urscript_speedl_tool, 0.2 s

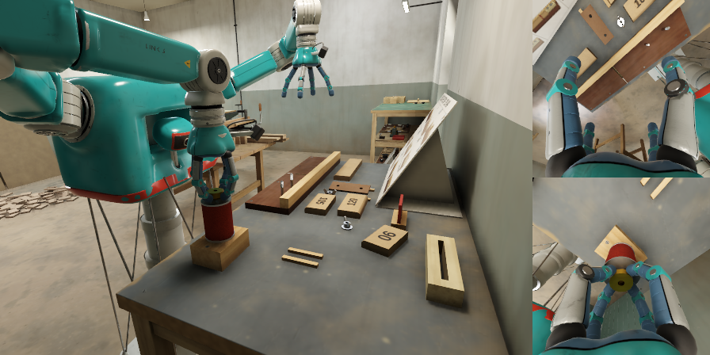R -106 186 514, -1 100 0, -49 0 -87, 24, tips 0 -19 123, 19 0 123, 0 19 123, -19 0 123. L 122 28 914, 0 100 1, -39 1 -92, 126, tips 0 73 123, 73 0 123, 0 -73 123, -73 0 123. Base. Camera 319, -2 30 95, 100 5 0

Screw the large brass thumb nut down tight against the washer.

speedl(in_tool([0.000, 0.000, 0.000, 0.04, 0.01, -0.38]), a=5) # right
rq_move(232) # right
set_thumb([0.000, -0.050, 0.020]) # right
set_index([0.075, 0.005, 0.035]) # right
set_middle([0.000, 0.075, 0.030]) # right
set_ring([-0.075, 0.005, 0.030]) # right
speedl(in_tool([0.000, 0.000, 0.000, 0.00, 0.00, 0.00]), a=5) # left
rq_move(0) # left
set_thumb([0.000, 0.000, 0.000]) # left
set_index([0.000, 0.000, 0.000]) # left
set_middle([0.000, 0.000, 0.000]) # left
set_ring([0.000, 0.000, 0.000]) # left
set_base([0.000, 0.000, 0.00])
